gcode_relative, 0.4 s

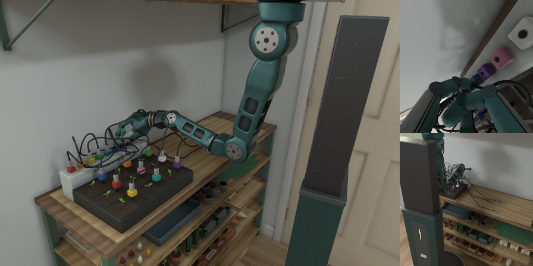R 616 47 1002, 68 39 -62, -72 22 -66, 13, tips 0 -1 150, -19 -11 99, -19 11 152. Base. Camera -101 779 1476, 41 -82 -41, -89 -46 3

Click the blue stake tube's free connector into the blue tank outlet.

G91 G1 X-5.0 Y-2.3 Z-0.3 A0.0 B0.0 C0.0 S13.2
